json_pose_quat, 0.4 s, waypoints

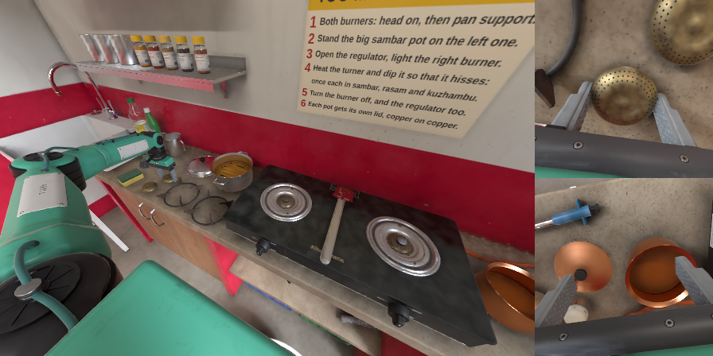R 462 -521 997, 0 0 -100, 0 100 0, 110. L 512 784 795, 0 0 -100, -16 99 0, 67. Base. Head 27 40. Camera 129 39 1365, 68 35 -65, 45 -89 0
{"right": {"position": [0.462, -0.521, 0.997], "rotation": [0.001, 0.000, -1.000, 0.000], "gripper": 0.110}, "left": {"position": [0.512, 0.784, 0.795], "rotation": [0.001, -0.079, 0.997, -0.001], "gripper": 0.067}, "base": [0.000, 0.000, 0.000], "head": [0.470, 0.698]}

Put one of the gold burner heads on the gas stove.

{"right": {"rotation": [0.001, 0.000, -1.000, -0.001]}, "left": {"position": [0.511, 0.777, 0.849], "gripper": 0.057}, "head": [0.467, 0.698]}
